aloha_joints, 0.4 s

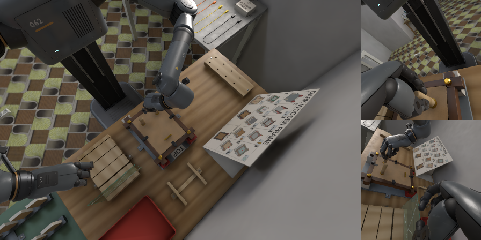R joints 67 94 -61 114 120 -54 -30, 542 -258 247, 1 1 -100, 49 87 1, 9, tips 17 28 108, 25 64 109, 6 44 75, -13 40 66. L joints 58 47 -54 98 111 -95 -89, 477 82 116, 2 -3 -100, 87 50 0, 8, tips 17 -35 123, 25 -59 124, 6 -59 125, -13 -42 57. Torso joints 655. Base. Camera 751 -66 805, -22 26 -94, 68 73 4
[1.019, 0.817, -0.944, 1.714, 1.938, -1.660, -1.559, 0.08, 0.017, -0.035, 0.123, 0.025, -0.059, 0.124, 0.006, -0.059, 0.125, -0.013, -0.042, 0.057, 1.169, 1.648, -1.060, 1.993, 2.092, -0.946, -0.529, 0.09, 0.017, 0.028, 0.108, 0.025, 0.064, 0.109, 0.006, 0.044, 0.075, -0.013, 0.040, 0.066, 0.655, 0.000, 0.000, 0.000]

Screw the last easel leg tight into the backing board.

[1.122, 0.664, -1.029, 1.608, 1.875, -1.959, -1.997, 0.00, 0.020, -0.060, 0.112, 0.024, -0.047, 0.119, 0.006, -0.044, 0.117, -0.013, -0.041, 0.057, 1.169, 1.648, -1.060, 1.995, 2.091, -0.945, -0.526, 0.09, 0.017, 0.028, 0.108, 0.026, 0.064, 0.109, 0.006, 0.044, 0.075, -0.013, 0.041, 0.066, 0.656, 0.000, 0.000, 0.000]
